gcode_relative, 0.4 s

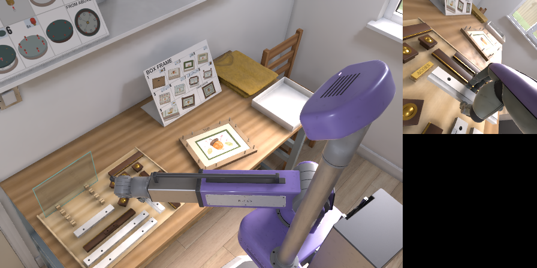R 513 341 66, 0 0 -100, 20 -98 0, 25, tips 15 27 122, 24 67 123, 6 67 122, -8 30 71, -16 30 62. Base. Camera -267 744 1390, 52 -44 -73, -59 -80 6

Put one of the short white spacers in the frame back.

G91 G1 X50.8 Y-77.7 Z25.8 A0.0 B0.0 C-2.4 S10.6
M100 (ring) 0.2 -0.9 -2.8
M100 (little) -0.5 0.1 -1.1
